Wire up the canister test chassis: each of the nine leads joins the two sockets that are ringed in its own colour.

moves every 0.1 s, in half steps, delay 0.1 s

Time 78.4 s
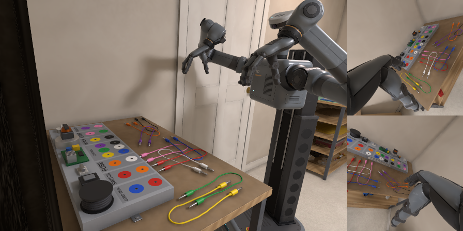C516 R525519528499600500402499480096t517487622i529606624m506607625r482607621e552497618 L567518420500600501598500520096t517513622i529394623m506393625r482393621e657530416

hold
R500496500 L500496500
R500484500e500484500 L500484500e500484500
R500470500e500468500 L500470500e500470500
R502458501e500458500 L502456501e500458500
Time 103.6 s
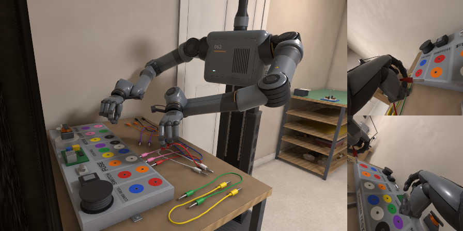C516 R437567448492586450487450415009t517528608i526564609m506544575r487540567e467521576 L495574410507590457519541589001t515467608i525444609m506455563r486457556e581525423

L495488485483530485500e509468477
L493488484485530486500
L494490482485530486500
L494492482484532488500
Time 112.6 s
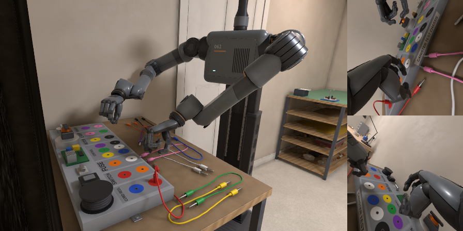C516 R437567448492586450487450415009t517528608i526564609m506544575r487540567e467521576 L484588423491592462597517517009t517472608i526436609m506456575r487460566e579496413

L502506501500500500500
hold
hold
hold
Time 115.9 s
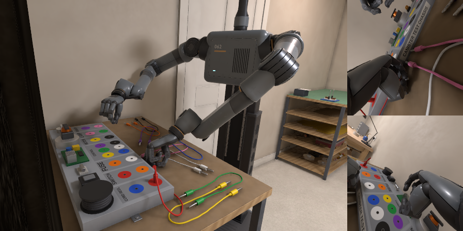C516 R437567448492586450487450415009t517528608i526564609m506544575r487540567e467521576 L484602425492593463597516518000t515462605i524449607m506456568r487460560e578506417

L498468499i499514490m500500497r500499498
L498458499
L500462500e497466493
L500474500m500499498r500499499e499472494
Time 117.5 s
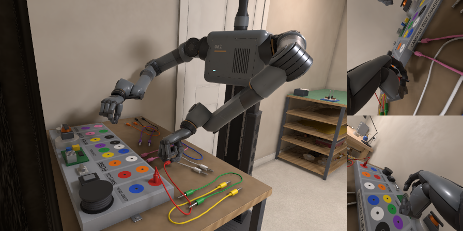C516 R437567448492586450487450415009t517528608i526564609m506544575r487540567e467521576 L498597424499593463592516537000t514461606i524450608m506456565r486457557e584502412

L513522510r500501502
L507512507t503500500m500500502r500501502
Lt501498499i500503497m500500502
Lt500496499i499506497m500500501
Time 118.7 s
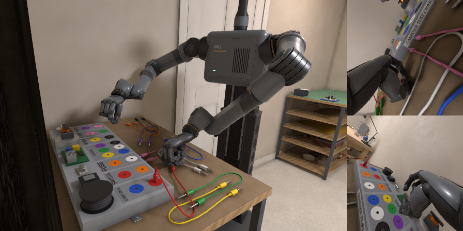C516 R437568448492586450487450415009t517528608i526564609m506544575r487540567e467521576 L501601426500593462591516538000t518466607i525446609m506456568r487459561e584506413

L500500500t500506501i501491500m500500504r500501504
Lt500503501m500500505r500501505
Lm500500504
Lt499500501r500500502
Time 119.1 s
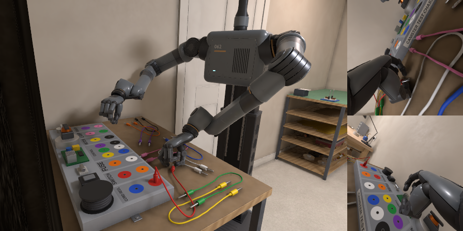C516 R437567448492586450487450415009t517528608i526564609m506544575r487540567e467521576 L500601426500593462591516538008t518471607i525437609m506456573r487460565e584506413

Lm500500502
Lm500500501r500500501
hold
L501498498t500501500
L500488496
L502478489
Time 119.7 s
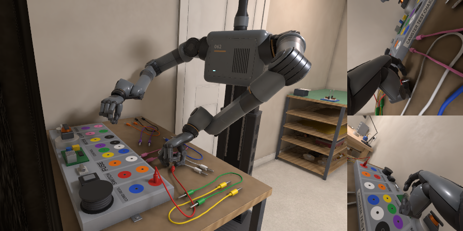C516 R437568448492586450487450415009t517528608i526564609m506544575r487540567e467521576 L501601426500593462591516538008t517471608i525436609m506456575r487460567e584506413

L505470477
L508468465
L509470454
L509474454e519470488
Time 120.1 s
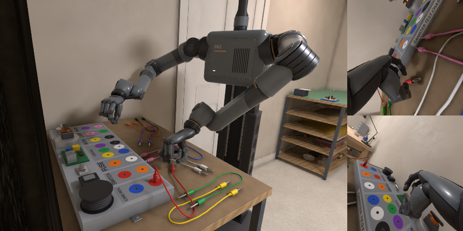C516 R437567448492586450487450415009t517528608i526564609m506544575r487540567e467521576 L502594420500593462591516538009t517472608i525436609m506456575r487460567e587501411

L508484465
L505490477
L502496489
hold
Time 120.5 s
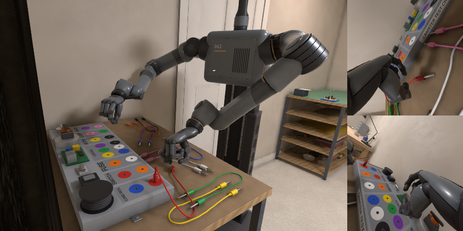C516 R437568448492586450487450415009t517528608i526564609m506544575r487540567e467521576 L503591413500593463591516538009t517472608i525436609m506456575r487460567e591497409

hold
hold
L500496500511502505500
L501492498523506512500
L502488497529508513500
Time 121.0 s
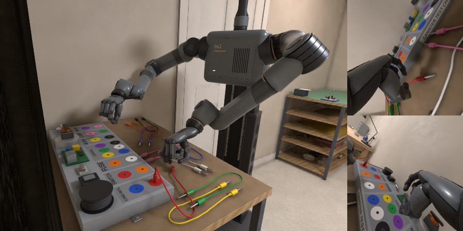C516 R437568448492586450487450415009t517528608i526564609m506544575r487540567e467521576 L503591413498594465591516538009t517472608i525436609m506456575r487460567e593496408

L502488497532508513500
L499488497533508511500
L498490496532508508500
L496492495533508504500
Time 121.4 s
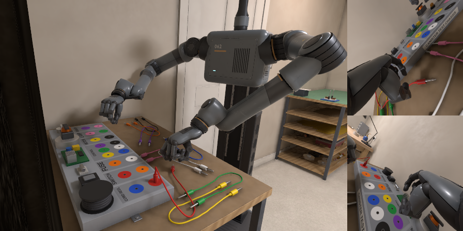C516 R437567448492586450487450415009t517528608i526564609m506544575r487540567e467521576 L502589414489599488592515537009t517472608i525436609m506456575r487460567e602496406

L498496496532508501500
L496500495533508499500
L495506497533508497500
L497508498532508494500
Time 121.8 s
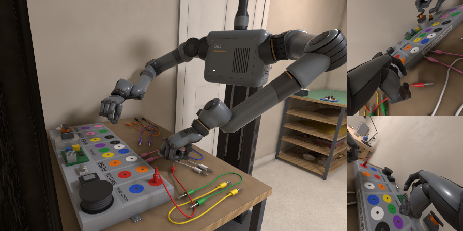C516 R437567448492586450487450415009t517528608i526564609m506544575r487540567e467521576 L502588414488598513594507534009t517472608i525436609m506456575r487460567e605493405

L497510501533508492500
L498510499530508490500
L498512499525508490500
L498512499516504493500
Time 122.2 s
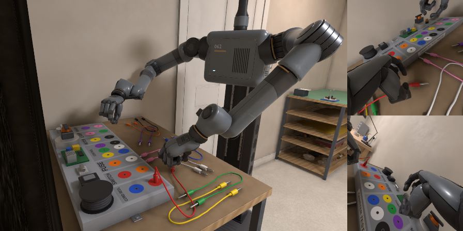C516 R437567448492586450487450415009t517528608i526564609m506544575r487540567e467521576 L501590414495593536596494529009t517472608i525436609m506456575r487460567e595487407

L498512499
L500510500501500498500
hold
hold
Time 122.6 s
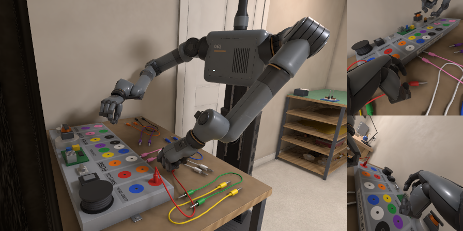C516 R437568448492586450487450415009t517528608i526564609m506544575r487540567e467521576 L501592414499590543596489526009t517472608i525436609m506456575r487460567e589486409

hold
L499514509
L499528516
L500534519
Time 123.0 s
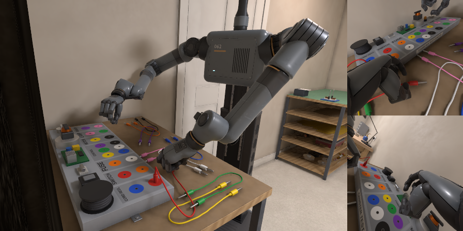C516 R437568448492586450487450415009t517528608i526564609m506544575r487540567e467521576 L501594415499591542596489526009t517472608i525436609m506456575r487460567e589487409

L499532513500498500500
L499526506
L501524503
L501522503
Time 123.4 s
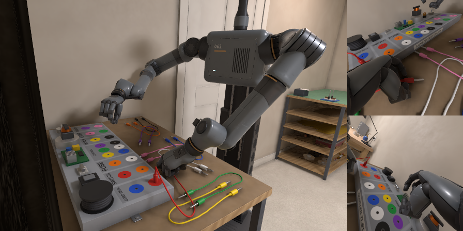C516 R437567448492586450487450415009t517528608i526564609m506544575r487540567e467521576 L500600417499590543596489527009t517472608i526436609m506456575r487460567e589493409

L500516500
L502510501
Li500499501
Li500499501
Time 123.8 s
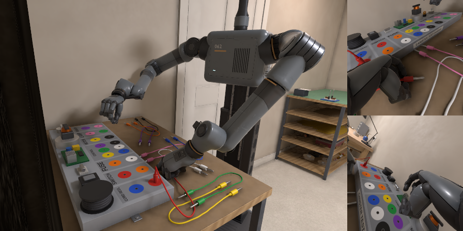C516 R437567448492586450487450415009t517528608i526564609m506544575r487540567e467521576 L500602418498591542596489527008t518472607i525437608m506456575r487460567e589496409

hold
Li500498502
Lt500498501i500501501
Lt500495501i500504501
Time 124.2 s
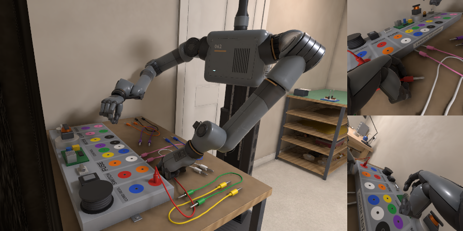C516 R437567448492586450487450415009t517528608i526564609m506544575r487540567e467521576 L500602418498591542596489527008t518472607i525437608m506456575r487460567e589496409

hold
Li499504500
Li499504500
Lt499504500i500500501
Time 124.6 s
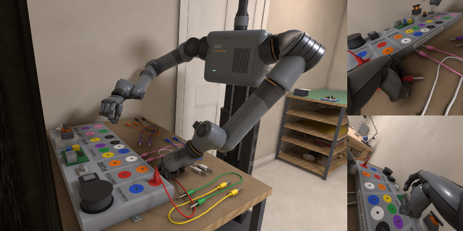C516 R437567448492586450487450415009t517528608i526564609m506544575r487540567e467521576 L500602418498591542596489527003t518468607i525441608m506456575r487460567e589496409

L502510501t500496498i500506497m500500499r500500499
Lt501489495i499512494m500500497r500500497
Lt502483493i499516491
Lm500500497r500500497
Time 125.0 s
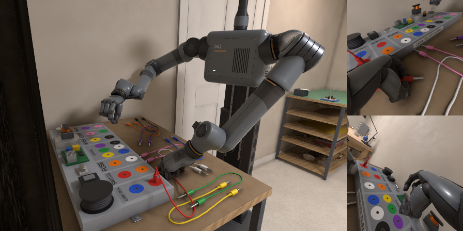C516 R437567448492586450487450415009t517528608i526564609m506544575r487540567e467521576 L500602418498591542596489527001t518467606i525444607m506456573r487460565e589496409

L503508499t502484493m500500497r500500497
Lm500500497r500500497
L503506499m500500497r500500497
L501498498
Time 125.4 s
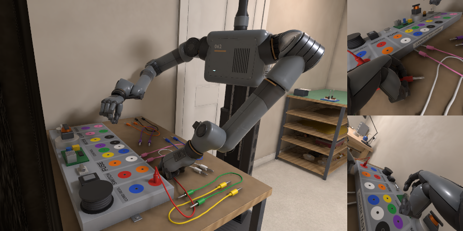C516 R437567448492586450487450415009t517528608i526564609m506544575r487540567e467521576 L500602418498591542596489527000t518467606i525444607m506456570r487460562e589496409

L501486498m500500497r500499497
L501470498
L500460500t503488495i499511494m500500497r500499498
L502462501t503493497i499507496m500500497r500499498
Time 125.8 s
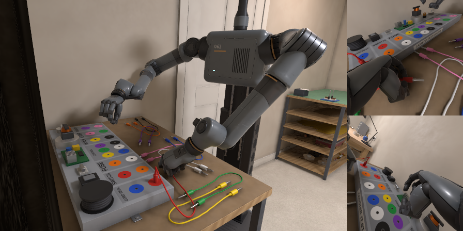C516 R437568448492586450487450415009t517528608i526564609m506544575r487540567e467521576 L500598418498591542596489527000t516466606i525444608m506456566r487459558e589493409

L502472501t503494498i499506497
L500486500m500499498r500499499
Lt503493497r500499499
hold
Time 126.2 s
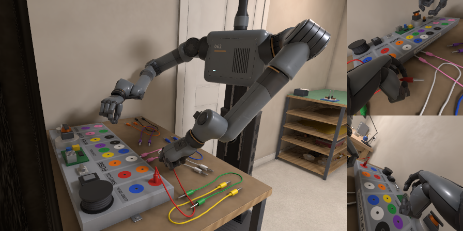C516 R437567448492586450487450415009t517528608i526564609m506544575r487540567e467521576 L501594418499591542596489527001t516467607i525444608m506456563r487458556e590488408

hold
hold
L493480496491502506500
L485460491480502513500
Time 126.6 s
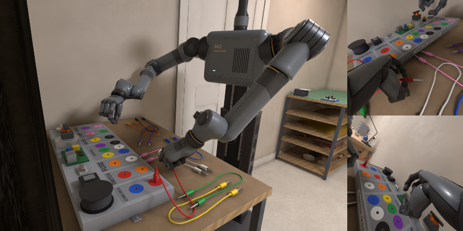C516 R437567448492586450487450415009t517528608i526564609m506544575r487540567e467521576 L500593418498591542596489527001t516467607i525444608m506455563r486457556e590488408

L483452490472502518500
L485454491471502520500
L486454489470502522500t503492496
L484456488469502521500e544530497
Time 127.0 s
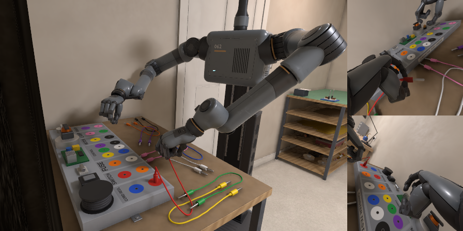C516 R437567448492586450487450415009t517528608i526564609m506544575r487540567e467521576 L496584415486596524596508526001t516467607i525444608m506455563r486457556e600490406

L481458488468500518500e526524500
L479458489469500516500t503493497e521526501
L477460488469502516500e518524502
L475462487467502515500e508524502
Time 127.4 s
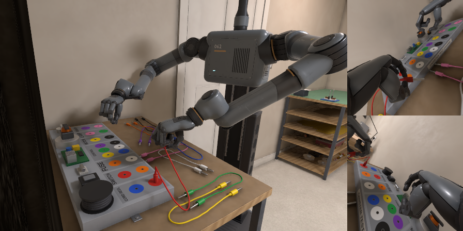C516 R437568448492586450487450415009t517528608i526564609m506544575r487540567e467521576 L492574412473596501594526521001t517467607i525444608m506455563r486457556e607496405

L473464486466502514500
L473468486467502512500
L470470484467502512500
L468474483466502510500
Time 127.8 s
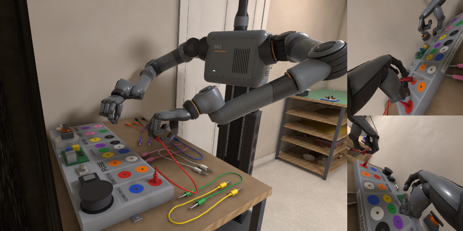C516 R437567448492586450487450415009t517528608i526564609m506544575r487540567e467521576 L485567408463591478591539511001t517467607i525444608m506455563r486457556e608500406

L465480481466502510500
L463484480466502510500e472516507
L463490480465502507500t502491496
L463490480464502506500t502492497
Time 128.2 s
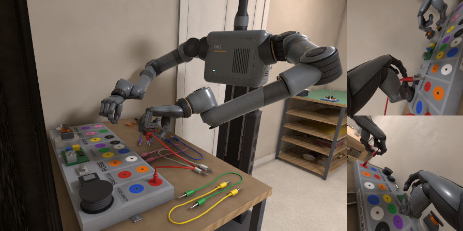C516 R437567448492586450487450415009t517528608i526564609m506544575r487540567e467521576 L477562403457579457588547498001t517467607i525444608m506455563r486457556e603504407

L463498480464502506500
L461504479465502504500
L463510480465500504500
L467516482466500502500
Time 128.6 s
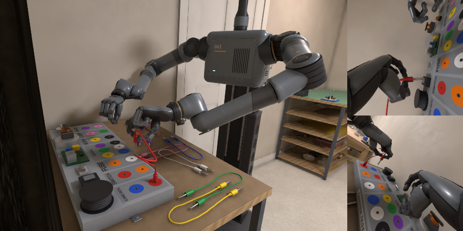C516 R437567448492586450487450415009t517528608i526564609m506544575r487540567e467521576 L469561398453564439586548484001t517467607i525444608m506455563r486457556e596509410

L470526484465502500500e459522521
L473532486465502500500e458520523
L480536490472502499500
L485538493482502498500
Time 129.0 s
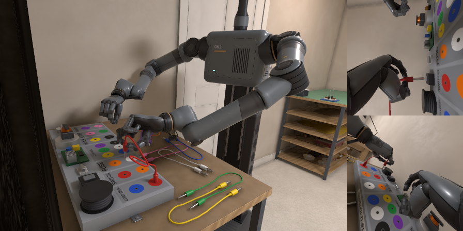C516 R437568448492586450487450415009t517528608i526564609m506544575r487540567e467521576 L462567394452546425586543471001t517467607i525444608m506455563r486457556e587514415

L491526495491500499500
L498514499
hold
hold
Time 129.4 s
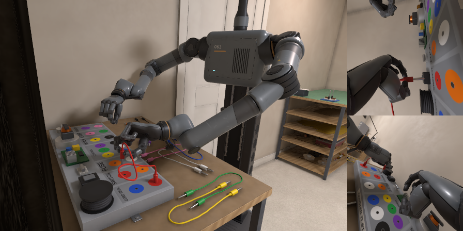C516 R437568448492586450487450415009t517528608i526564609m506544575r487540567e467521576 L461571393452541422586541469001t517467607i525444608m506455563r486457556e583518418

hold
hold
hold
hold
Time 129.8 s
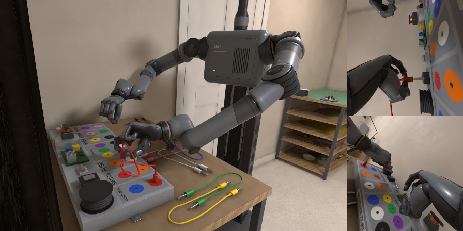C516 R437568448492586450487450415009t517528608i526564609m506544575r487540567e467521576 L461571393452541422586541469001t517467607i525444608m506455563r486457556e583518418

L502512501499500497500
L503526502497500493500
L503528502497500493500
L502522501498500496500
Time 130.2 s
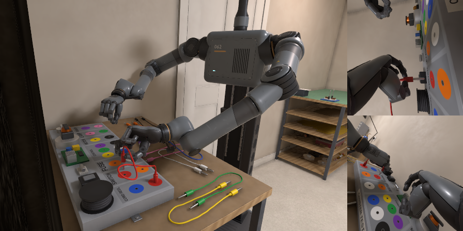C516 R437567448492586450487450415009t517528608i526564609m506544575r487540567e467521576 L461575394453542422587538468001t517467607i525444608m506455563r486457556e582519419

L502516501
L502510501
L500508500
L500510500
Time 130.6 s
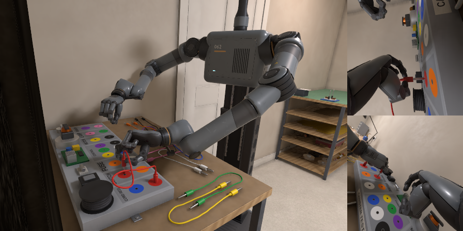C516 R437568448492586450487450415009t517528608i526564609m506544575r487540567e467521576 L461578394454541422587537468001t517467607i525444608m506455563r486457556e581520420

L500512500
L502510501
L502506501t503492496i499505497
L500502500
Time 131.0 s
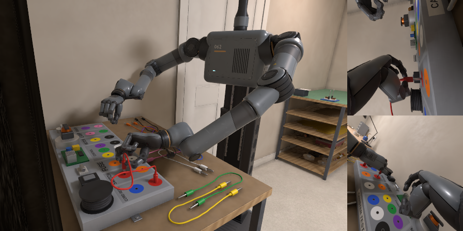C516 R437568448492586450487450415009t517528608i526564609m506544575r487540567e467521576 L462580394454542422587537468001t517467607i525444608m506455563r486457556e581521421

hold
hold
hold
hold
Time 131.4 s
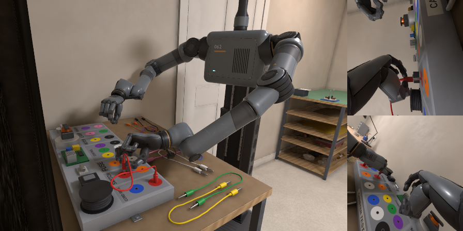C516 R437567448492586450487450415009t517528608i526564609m506544575r487540567e467521576 L461580394454541422587537468001t517467607i525444608m506455563r486457556e581522422

L501502503494500499500
L500504504489500498500
L500508504
L499512502499500497500
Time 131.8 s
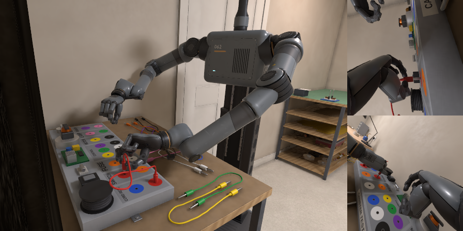C516 R437567448492586450487450415009t517528608i526564609m506544575r487540567e467521576 L461581394454538420588535466001t518467607i525444608m506455563r486457556e580522422

L501514498510500495500
L501514498521498489500t503492496i499507497e501490494
L499510497526496488500t503490495i499508496
L498508499525496490500t504488494i499510495
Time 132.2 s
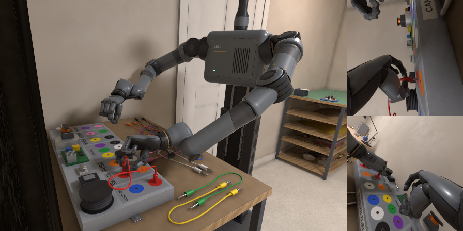C516 R437567448492586450487450415009t517528608i526564609m506544575r487540567e467521576 L461583394457548423590533470001t517467607i525444608m506455563r486457556e580522422

L500516500517498492500t504486493i499512494
L501524503t505485492i499513493
L501534503t506483491i499515491
L500542500
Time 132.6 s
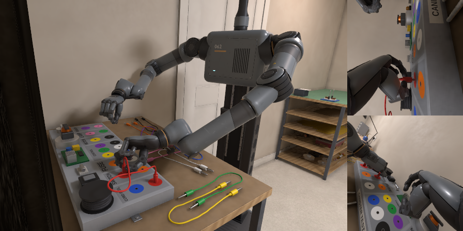C516 R437567448492586450487450415009t517528608i526564609m506544575r487540567e467521576 L461586394461557428591531475000t515466606i525444608m506455563r486457556e580521422

L502546501
L502548501t505486494
L500548500t506485494i499516490
L500534500
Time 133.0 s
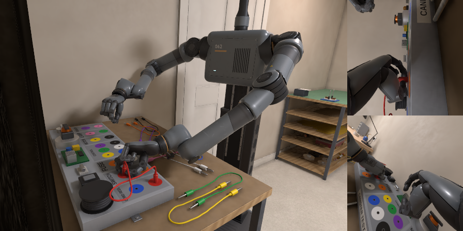C516 R437567448492586450487449415009t517528608i526564609m506544575r487540567e467521576 L461590394460556427591532475000t513465605i525444608m506455563r486457556e578524425

L500516500
L500500500
L500496500
L500496500
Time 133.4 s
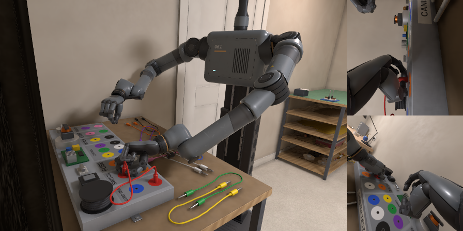C516 R437568448492586450487450415009t517528608i526564609m506544575r487540567e467521576 L462590394461557428592531475000t513465605i525444608m506455563r486457556e579524424

hold
Li499515491
Lt506489496i499512493
hold
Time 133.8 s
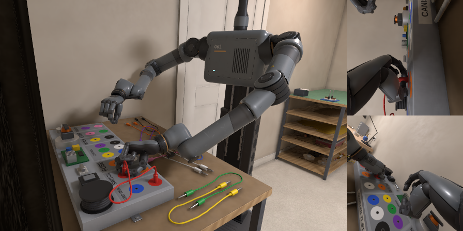C516 R437567448492586450487450415009t517528608i526564609m506544575r487540567e467521576 L462589394461557428592531475000t513465606i525444609m506455563r486457556e579524424

Lt506487495i499513492
Lt505488496i499512493
Lt505492497i499509495
Lt505490496i499511494
L499498497t506487495i499513492
L499496497t506485494i499514491
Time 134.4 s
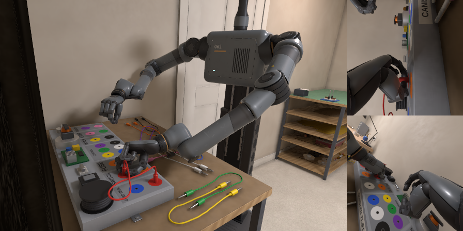C516 R437567448492586450487450415009t517528608i526564609m506544575r487540567e467521576 L462589394461557428592531475000t514466607i525444609m506455563r486457556e579524424

Lt506483492i499516489
L499496497t506482491i498517488
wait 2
L499498497t506483492i499516489m500500501r500500501
Lt505491496i499507494m500501505r500501504
Lt504502500i500496499m500502508r500503507
L499496497t504506501i501491500m500503509r500501506
